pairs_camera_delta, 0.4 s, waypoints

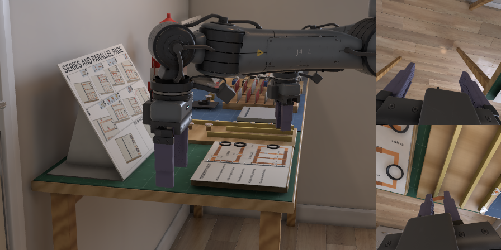R 264 0 1629, 0 97 26, -27 -25 93, 24. L -26 74 986, 0 97 25, 20 -25 95, 94. Base. Camera 466, 0 -97 -25

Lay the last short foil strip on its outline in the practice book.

R: position x=-37 y=+21 z=-78 rotation rx=-0.4 ry=-33.9 rz=-8.8 grip=-2 | L: position x=+0 y=+0 z=+0 | base forward=+0 left=+0 turn_left=+0.0
